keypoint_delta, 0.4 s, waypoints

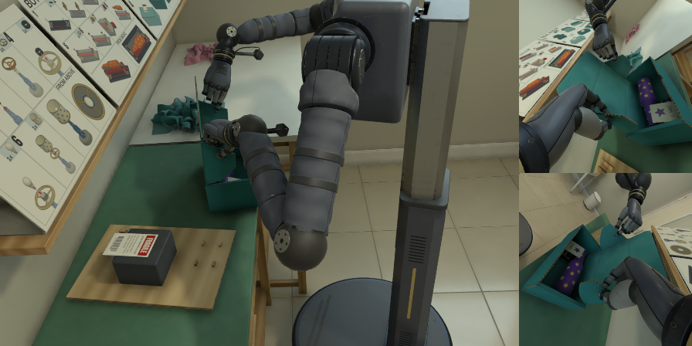R -193 682 1315, -37 92 -11, 4 -10 -99, 0, tips 15 39 123, 17 52 123, 7 45 63, -10 43 56, -22 42 51. L -171 682 1072, -40 89 23, 34 37 -86, 0, tips 15 -37 122, 17 -54 122, 6 -44 64, -10 -42 57, -22 -42 52. Base. Camera 881, -5 58 82, 100 9 0

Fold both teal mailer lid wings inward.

R501499499499500500499500500t503517493i502488495m500500501r500500500l501499500 L501499513503504491507507493t501496499i500502500m500500499r499500499l500500500 B500500500
